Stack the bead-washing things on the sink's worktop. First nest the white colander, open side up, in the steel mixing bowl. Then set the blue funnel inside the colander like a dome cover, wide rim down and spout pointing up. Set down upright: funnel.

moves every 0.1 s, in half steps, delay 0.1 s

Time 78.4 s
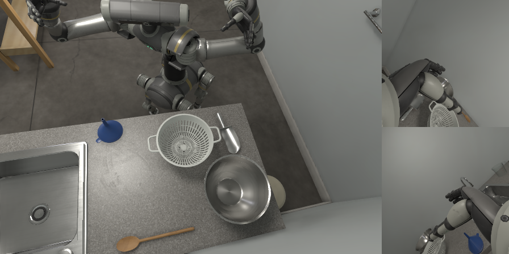C564 R395617409587503451451490413080t513490603i518589604m503590605r489590602l476588586e349694470 L547616393454516413411493546081t513510603i518411604m503410605r489410602l476412586e591672451

hold
L498508497500504496500t500497501i500503501m500504500r500504500l500503501
L494518490499510487500t500493501i500507501m500507500r500507500l500505503
L492528484498516478500t500490501i500510501m500510500r500510500l500507504
L493536481498520473500t500489500i500511500m500511500r500511500l500506503
L490540480498522471500t500489500i500510500m500511500r500511500l501506503
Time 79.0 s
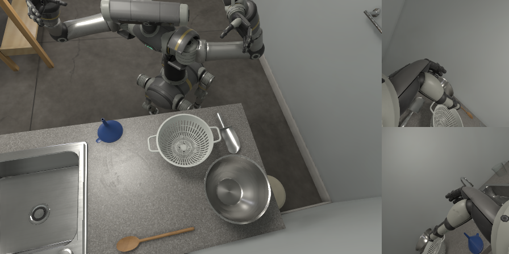C564 R395617409587503451451490413080t513490603i518589604m503590605r489590602l476588586e349694470 L545620391448521417416504554070t513502605i518420606m503419605r490419602l476418589e592677446

L487540480498520471500t500489500i500510500m500511500r500511500l501507502
L487538480498520471500t500498500i500502500m500504500r500506500l500508502
L489540478498522471500t500486499i500506500m500503500r500505500l500508501
L489540478497522472500t500499500i500501500r500501500l499499499
L489538481497522472500t500496500i500504500m500505500r500504500l499499499
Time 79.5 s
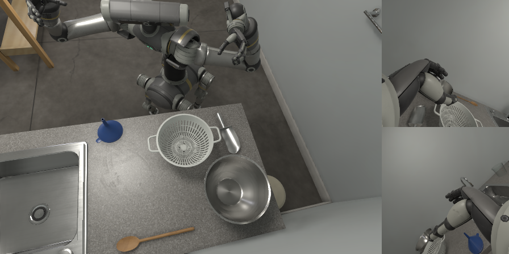C564 R395617409587503451451490413080t513490603i518589604m503590605r489590602l476588586e349694470 L542632386440535428433527569045t513488604i518431606m503429605r490431602l478432593e592691439

L489538481499522472500t500492499i500505499l499499498
L487540480498520471500t502475494i500513498m500507499l499501498e495528526
L487540480498520471500t500501500i500501500m500501500l500497498e496524528
L487538480498522471500l500500499e496520521
L489538478498522471500e497514525
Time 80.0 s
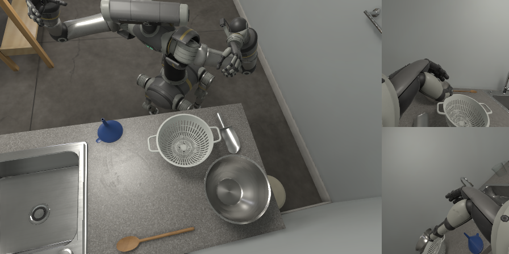C564 R395617409587503451451490413080t513490603i518589604m503590605r489590602l476588586e349694470 L538643380438550440458544580027t513477603i518438605m503435605r490434602l477430592e591701442

L489540478498522471500e496510521
L487540480498520471500t500502500e497512507
L486538481497520472500e498510504
L487538480497522472500e499500514
L487540480498522471500e501498509
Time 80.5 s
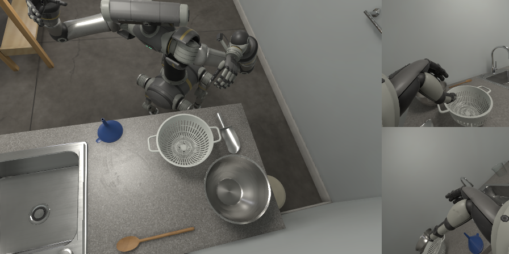C564 R395617409587503451451490413080t513490603i518589604m503590605r489590602l476588586e349694470 L535655375443566451489554584040t513487604i518434605m503434605r490434602l477432591e590705446

L486540481498522471500
L485538479498522471500
L486538478498520471500
L486540481498520473500
L486540481498522473500e504482502
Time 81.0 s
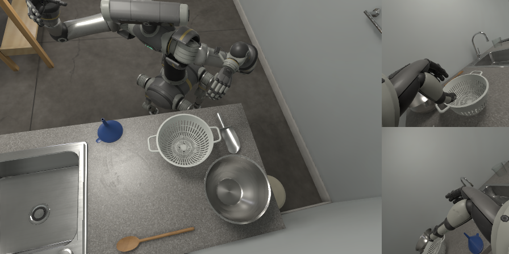C564 R395617409587503451451490413080t513490603i518589604m503590605r489590602l476588586e349694470 L531666370454579460522554581040t513487604i518434605m503434605r490434602l477432591e590704445

L486540481498522471500e505476501
L486540481498522471500
L485540479498522471500
L485540479497520472500
L487538482497520472500
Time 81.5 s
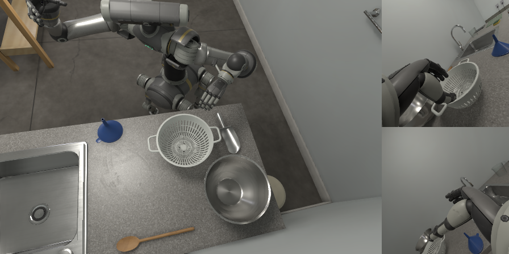C564 R395617409587503451451490413080t513490603i518589604m503590605r489590602l476588586e349694470 L527678364470589466552545572040t513487604i518434605m503434605r490434602l477432591e591700442

L488534484498520473500
L489530486499516479500
L492520491499510487500
hold
hold
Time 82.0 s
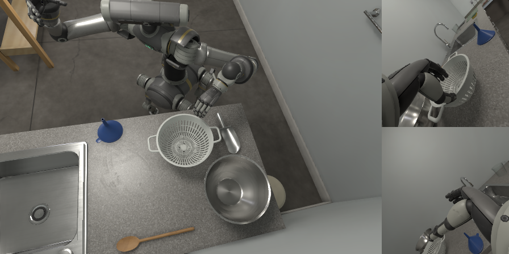C564 R395617409587503451451490413080t513490603i518589604m503590605r489590602l476588586e349694470 L525685361483593468570535563040t513487604i518434605m503434605r490434602l477432591e592696438

L499502498l500501500
L497518495t500496500i500504500m500504500r500504500l500505500
L494536490t500495500i500505500m500505500r500505500l500506500e498512504
L492544486500498500500i500505500m500505500r500505500l500506500
L493544485500498500500t500496500i500505500m500505500r500505500l500504500
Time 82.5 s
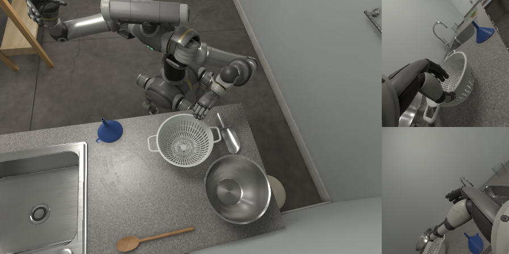C564 R395617409587503451451490413080t513490603i518589604m503590605r489590602l476588586e349694470 L524691359483593468569535563033t513484604i518438605m503438605r490438602l477437591e591698438

L493542488t500496500
L494534490t500496499m500501499
L496520493t501483496i500509498m500504499
Lt500499500i500501500m500501500
Lt500494499i500504499m500503500
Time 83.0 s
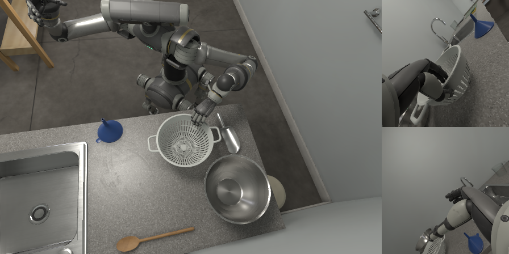C564 R395617409587503451451490413080t513490603i518589604m503590605r489590602l476588586e349694470 L523699356483593468569535564016t513473603i518446605m504443604r490442602l477440592e591698440

Lt499506502i500499501m500500501r500502500l500502500
Lt500500501i500503500m500504500r500505500l500505500
Lt500500501m500504500r500505500
Lt500497500i500504500m500505500r500505500l500505500
Lt500496500i500504500m500505500r500505500l500505500
Lm500505500r500505500l500505500
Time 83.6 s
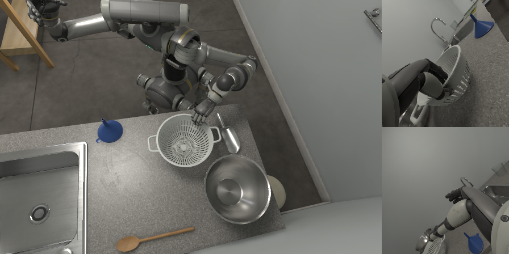C564 R395617409587503451451490413080t513490603i518589604m503590605r489590602l476588586e349694470 L523699356483593468569535564013t513474604i518448605m504448605r490447602l477445592e591698440

Lt500497500i500504500m500505500r500505500l500505500
Lt500497500i500504500m500505500r500505500l500505500
Lt500496500i500504500m500505500r500505500l500505500
Lt500496500i500505500m500505500r500505500l500505500
Lt500499500i500501500m500500499r500504500l501504500
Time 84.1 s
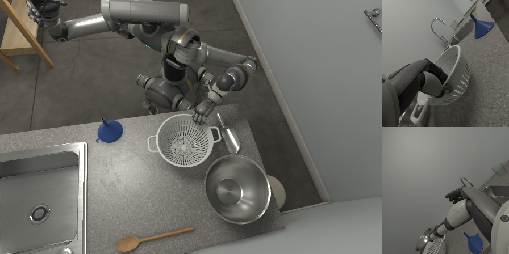C564 R395617409587503451451490413080t513490603i518589604m503590605r489590602l476588586e349694470 L523699356483593468569535564003t513470604i518454605m504455605r490455602l476453592e591698440

Lt502483493i499509496m500503498r500504500l501504500
L500502500t504468482i499517491m500507496
Lt506460472i498523486m501510494
L500496500t506464474i499524486
L500474500495500503500t505464475i500526485m502511493r502507496l501502499
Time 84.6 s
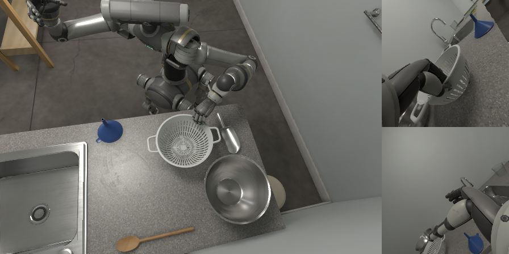C564 R395617409587503451451490413080t513490603i518589604m503590605r489590602l476588586e349694470 L523699356483593468569535564000t514465603i516454605m502458604r489459603l477458592e591698440

L501450502490500506500m503511494r502508496e499508494
L502438503485500507500t504465476r501506496e498510492
L501440502485500507500t503465476r500504498e498506489
L500462500490500506500
hold
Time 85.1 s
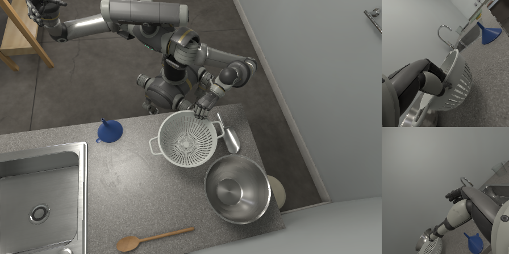C564 R395617409587503451451490413080t513490603i518589604m503590605r489590602l476588586e349694470 L523687356479589460567543560000t516464603i517454605m503459604r490462601l478459591e591699438

L500498500
hold
L502494499
L508472490496494500500t501466476i499527484m501511493l500501500
L515448482493488500500
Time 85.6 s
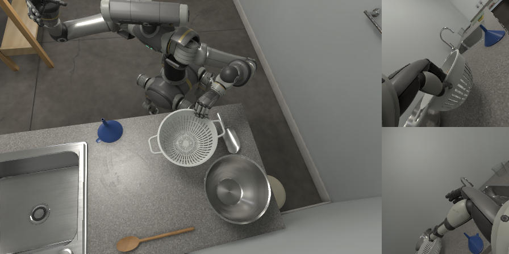C564 R395617409587503451451490413080t513490603i518589604m503590605r489590602l476588586e349694470 L523685356478588458566545560000t516464603i517454605m503459604r490462602l478459591e591699438

L523430472492486498500e497474457
L529422463492482498500e496474448
L538428451492480498500e495474449
L549442442493480500500e492472456
L555462433497480499500e493480462
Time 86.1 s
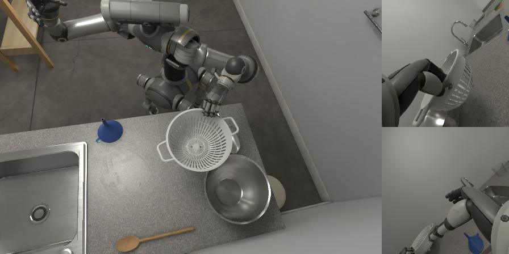C564 R395617409587503451451490413080t513490603i518589604m503590605r489590602l476588586e349694470 L530667347486586450558548566000t515464603i517454605m504459604r490462602l477459591e590692426

L561480427499480498500t500466477i498527484e492486465
L564490428499480498500
L563498426500480500500
L562504425500482500500
L561508427497482499500
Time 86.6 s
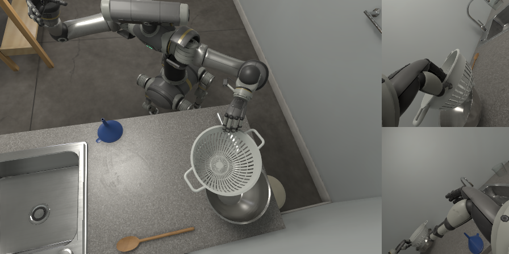C564 R395617409587503451451490413080t513490603i518589604m503590605r489590602l476588586e349694471 L547662327496586449545547576000t515464603i518454605m504459604r490461602l477459592e588687417

L552510440497484499500t499466477l501502499
L540510454500488500500
L520504476
L507500493497498499500
hold
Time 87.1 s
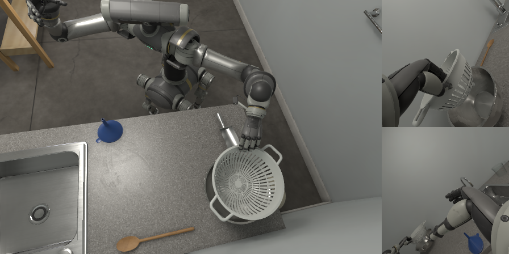C564 R395617409587503451451490413080t513490603i518589604m503590605r489590602l476588586e349694471 L559664312501587450536546581000t515464603i518454605m504459604r490462602l477460591e586684412

hold
L499530498e505510511
L499562498499498498500t498466478l502501500e511518529
L501582497499496498500
L501588497
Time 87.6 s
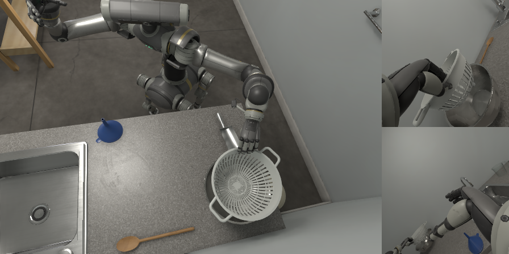C564 R395617409587503451451490413080t513490603i518589604m503590605r489590602l476588586e349694470 L559671312503586450535546581000t515464603i518454605m504459604r490462602l477459591e587686415

L500576500500498500500
L500556500
L500542500
L500534500500500500500t499473485i498521489m500509494r501503499l501501499e501508506
L499518498t498490496i499508497m500503498r500501500l500501500
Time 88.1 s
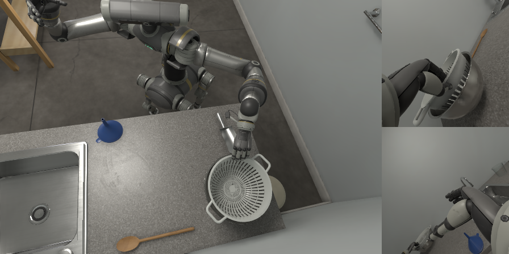C564 R395617409587503451451490413080t513490603i518589604m503590605r489590602l476588586e349694470 L559690312504587450534546582000t515465603i518454605m504459604r490461602l478459592e590688422

L498502497t500501500i500499500m501500500r500499500l500499500
Lm501499500
Lm500499500r500499499l501498500
Lt499500500i500500499r500499500l500498500
Lt499502500i500498500m500497500r500497500l500497500
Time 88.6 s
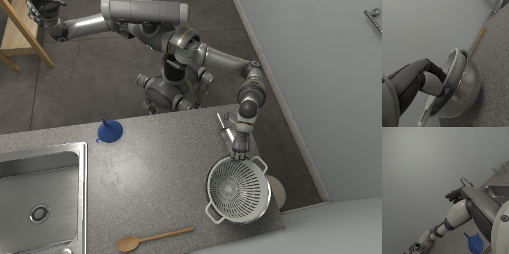C564 R395617409587503451451490413080t513490603i518589604m503590605r489590602l476588586e349694471 L559692311504587450534546582001t516468604i518452606m504457605r490460602l478458592e590689422

Lt498505500i500495500m500493500r500492500l499492500
Lt497506500i500495500m500492500l500493500
Lt496506500i500498500r500490500l499492500
L502500499t497504501m499497501l499495500
L501484502t498507501i500497500m499496501r500492500l499493500
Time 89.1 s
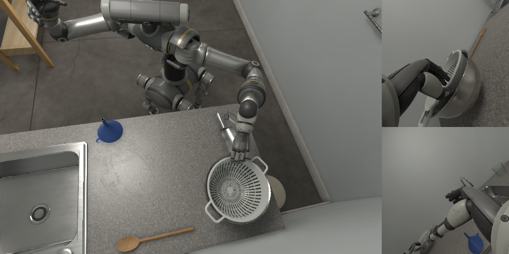C564 R395617409587503451451490413080t513490603i518589604m503590605r489590602l476588586e349694471 L559692311504586450534546582012t513473604i518447605m504449605r490450602l477449592e590689422

L501464506500502500500t499511501i500494500m499493501r500492500l500492500
L491442512502508499500t500512500i500490500m500490500r500490500l500490500
L476428519503512498500t501510500i500489500m500489500r500489500l500489500
L447446525504514495500t501505500e493496476
L416478528504516495500i500496500e493500476
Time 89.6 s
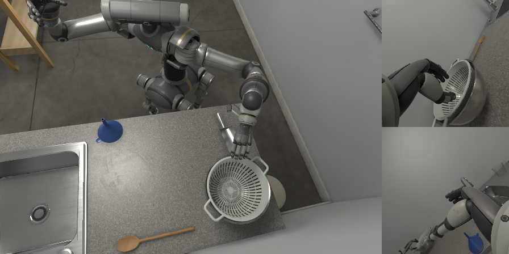C564 R395617409587503451451490413080t513490603i518589604m503590605r489590602l476588586e349694471 L555679314502587451540544580037t512487605i518437606m503437606r490436602l477435592e589687419

L401500526503516498500
L399506527503516498500
L397508528505514497500
L395508524502514496500
L396508526502516496500
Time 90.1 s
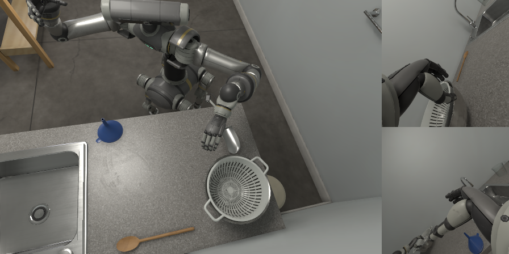C564 R395617409587503451451490413080t513490603i518589604m503590605r489590602l476588586e349694471 L528679322498589454552540575040t512488605i518434606m503435606r490434602l477433592e587685413

L399508527503516498500e479496454
L397508528505514497500
L396508526505514497500
L396508526503514498500
L399508527503516498500
